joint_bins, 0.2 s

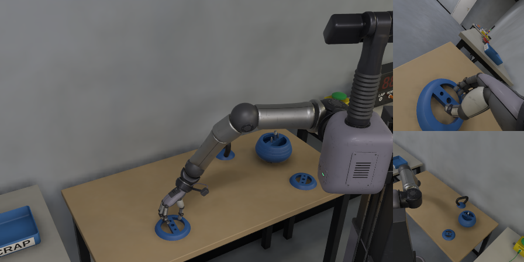R joints 99 -10 -20 77 -65 36 65, 576 -126 824, -5 11 -99, 92 40 0, 31, tips 13 17 105, 18 61 106, 3 61 105, -11 62 103. Torso joints 845. Base. Camera 503 1086 1899, 0 -86 -51, -100 0 1

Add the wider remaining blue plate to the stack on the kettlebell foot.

125 129 128 125 128 127 128 99 128 128 128 128 128 128 128 128 128 128 128 128 128 128 128 128
